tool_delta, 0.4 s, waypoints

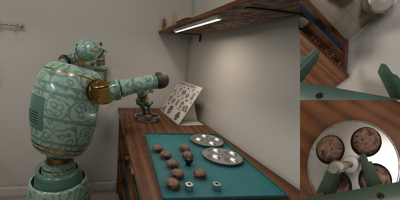R 7 391 1523, 28 87 41, 84 -1 -55, 37. L -363 209 1661, 0 100 0, -73 0 69, 110. Base. Camera 450, 1 19 98, 100 -6 0

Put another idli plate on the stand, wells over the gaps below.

R479512437500499501507 B500500500
